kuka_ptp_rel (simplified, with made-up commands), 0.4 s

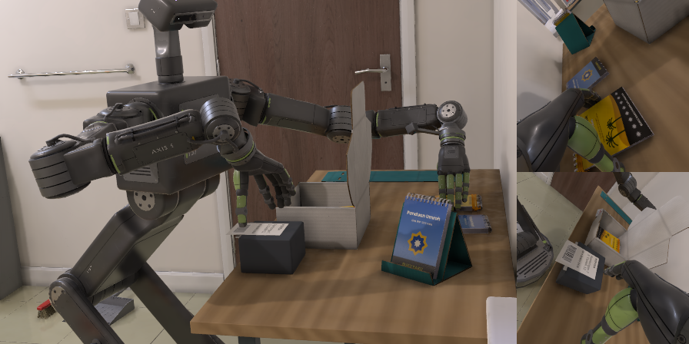R joints 84 71 -71 106 120 -78 -59, 410 -261 143, 10 0 -99, -4 100 0, 96, tips 15 -18 120, 21 107 123, 4 112 123, -12 113 119, -28 110 98. L joints 65 39 -42 45 90 -88 -76, 584 339 13, -1 0 -100, -28 96 1, 96, tips 15 18 120, 21 -111 121, 4 -112 122, -13 -112 118, -28 -110 98. Torso joints 324. Base. Camera 1121 -1389 539, -52 82 -23, 85 51 -7

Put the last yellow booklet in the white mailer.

L: PTP_REL {A1 0.01, A2 -0.03, A3 0.01, A4 -0.07, A5 -0.01, A6 -0.01, A7 -0.04}
L: GRIP(83.1)
L: SET_thumb({thumb_x 2.0, thumb_y -22.2, thumb_z 6.2})
L: SET_index({index_x 0.2, index_y 7.6, index_z 4.1})
L: SET_middle({middle_x 0.0, middle_y 2.4, middle_z 2.6})
L: SET_ring({ring_x -0.1, ring_y 5.1, ring_z 3.3})
